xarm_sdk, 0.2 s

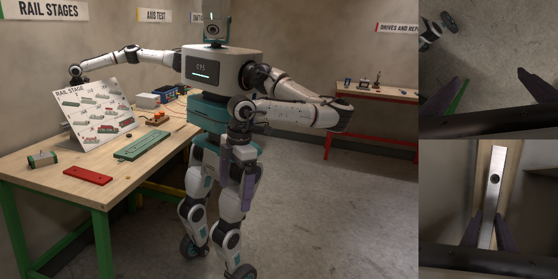R 405 -674 61, 1 -4 -100, -43 90 -4, 28. L 371 410 122, 0 0 -100, 34 94 0, 128. Base. Camera 934 874 588, -64 -66 -38, -73 68 5
right.set_servo_cartesian([404.8, -674.4, 60.8, -177.8, -0.2, -154.2])
right.set_gripper_position(185)
left.set_servo_cartesian([371.1, 409.6, 121.9, 179.9, -0.1, 160.0])
left.set_gripper_position(850)
base.move(0.0, 0.0, 0.0)

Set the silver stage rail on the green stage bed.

right.set_servo_cartesian([404.4, -672.8, 65.9, -177.7, -0.2, -154.2])
right.set_gripper_position(3)
left.set_servo_cartesian([370.6, 410.7, 121.8, 180.0, -0.1, 160.0])
